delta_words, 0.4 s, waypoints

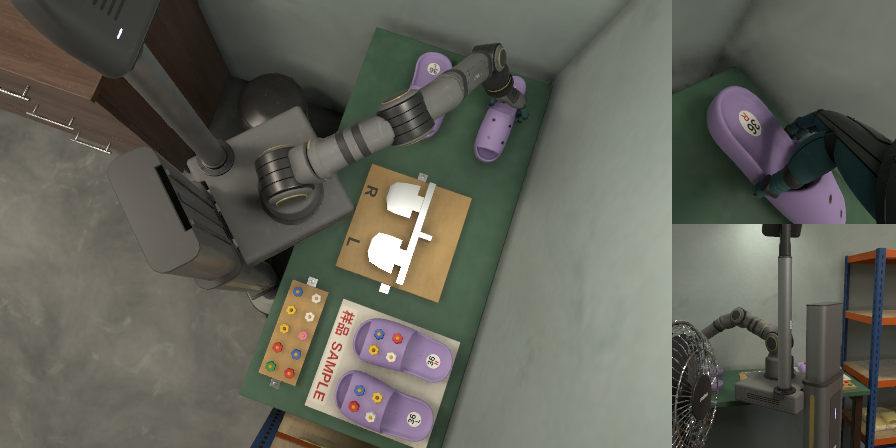R 431 1195 479, -2 100 -5, 91 0 -42, 62, tips 12 1 106, 18 74 106, 4 76 105. Base. Camera 1236, 0 99 15, 100 0 0

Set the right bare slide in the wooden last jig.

R left 17 up 82 away 6 tipnear 2 tipleft 1 close 15t501528499i499480498m500490499 B500500500
